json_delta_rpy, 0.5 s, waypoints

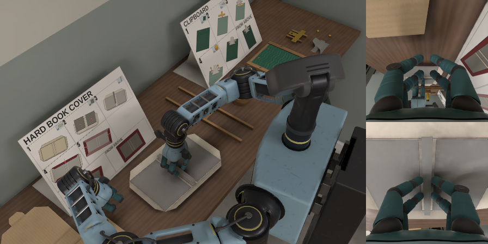R 417 -47 22, 0 0 -100, -24 -97 0, 14, tips 19 -15 131, 19 16 131, -19 15 131, -19 -15 131. L 513 179 66, -12 -45 -88, 97 -25 0, 12, tips 19 14 131, 19 -14 131, -19 -14 131, -19 14 131. Base. Camera -27 714 1205, 32 -59 -74, -88 -48 0

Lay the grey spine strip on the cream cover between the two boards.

{"right": {"position": {"x": 0.3, "y": -0.1, "z": -3.7}, "rotation": {"roll": 0.1, "pitch": -0.1, "yaw": 0.0}, "grip": 0.10, "thumb": {"thumb_x": 0.0, "thumb_y": 0.7, "thumb_z": -0.6}, "index": {"index_x": 0.0, "index_y": -1.2, "index_z": -0.2}, "middle": {"middle_x": 0.0, "middle_y": -1.5, "middle_z": -0.4}, "ring": {"ring_x": 0.0, "ring_y": 1.0, "ring_z": 0.0}}, "left": {"grip": 0.11, "thumb": {"thumb_x": 0.0, "thumb_y": 0.2, "thumb_z": 0.1}, "index": {"index_x": 0.0, "index_y": -0.3, "index_z": 0.4}, "middle": {"middle_x": 0.0, "middle_y": -0.3, "middle_z": 0.4}, "ring": {"ring_x": 0.0, "ring_y": 0.3, "ring_z": 0.4}}}
